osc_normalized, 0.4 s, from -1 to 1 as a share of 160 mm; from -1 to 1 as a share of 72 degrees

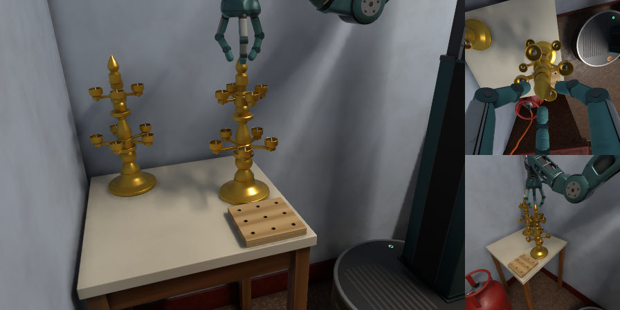R 610 -61 1110, 1 0 -100, -75 66 0, 43, tips 0 -29 153, 26 15 152, -26 15 153. Base. Camera 893 815 1252, -25 -88 -41, -96 29 -3

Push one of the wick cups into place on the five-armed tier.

[-0.095, -0.014, 0.152, -0.047, -0.103, 0.014, 0.42, 0.000, 0.000, 0.000, 0.000, 0.000, 0.000, 0.000, 0.000, 0.000, 0.000, 0.000, 0.000]
